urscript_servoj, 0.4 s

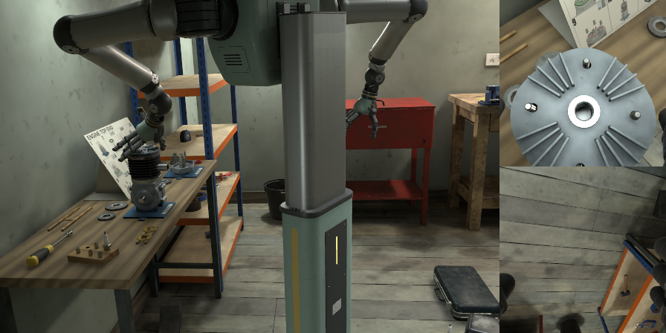R joints 84 137 -121 105 -45 7 6, 94 -634 202, 26 5 -96, 62 76 21, 117, tips 0 -68 145, 23 67 147, 0 67 147, -23 67 147. L joints 87 28 -123 114 -40 -53 -120, 549 83 230, 64 -11 -76, -19 -98 -2, 126, tips 0 76 145, 23 -98 133, 0 -74 147, -23 -94 136. Torso joints 922. Base. Camera -784 1033 596, 64 -72 -27, -76 -65 -5
servoj([1.4732, 2.3853, -2.1033, 1.8269, -0.7774, 0.1192, 0.1036]) # right
rq_move(18) # right
set_thumb([0.000, -0.068, 0.145]) # right
set_index([0.023, 0.067, 0.147]) # right
set_middle([0.000, 0.067, 0.147]) # right
set_ring([-0.023, 0.067, 0.147]) # right
servoj([1.5252, 0.4937, -2.1404, 1.9857, -0.7038, -0.9226, -2.1025]) # left
rq_move(0) # left
set_thumb([0.000, 0.076, 0.145]) # left
set_index([0.023, -0.098, 0.133]) # left
set_middle([0.000, -0.074, 0.147]) # left
set_ring([-0.023, -0.094, 0.136]) # left
set_torso([0.922])
set_base([0.000, 0.000, 0.0000])

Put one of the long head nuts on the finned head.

rq_move(17) # right
set_thumb([0.000, -0.069, 0.145]) # right
set_index([0.023, 0.066, 0.147]) # right
set_ring([-0.023, 0.066, 0.147]) # right
servoj([1.5317, 0.4957, -2.1291, 1.9940, -0.7280, -0.9192, -2.0869]) # left
set_index([0.023, -0.102, 0.130]) # left
set_ring([-0.023, -0.102, 0.130]) # left
set_base([0.000, 0.000, -0.0004])
